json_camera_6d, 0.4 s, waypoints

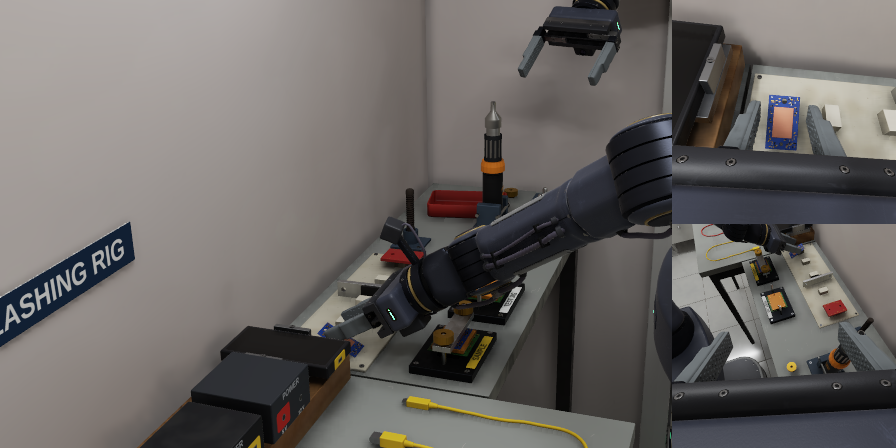R 352 -240 1546, -48 79 -37, -78 -20 59, 110. L 10 135 1306, -75 41 52, 39 -35 85, 47. Camera 619, -5 -94 -35
{"right": {"position": [0.352, -0.240, 1.546], "rotation": [-0.399, -0.578, -0.712, -0.780, -0.195, 0.595], "gripper": 0.110}, "left": {"position": [0.010, 0.135, 1.306], "rotation": [-0.528, -0.843, -0.105, 0.393, -0.352, 0.849], "gripper": 0.047}}

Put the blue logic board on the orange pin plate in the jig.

{"right": {"position": [0.352, -0.240, 1.546], "rotation": [-0.398, -0.578, -0.712, -0.780, -0.196, 0.595], "gripper": 0.110}, "left": {"position": [0.006, 0.142, 1.311], "rotation": [-0.527, -0.843, -0.105, 0.392, -0.351, 0.850], "gripper": 0.047}}
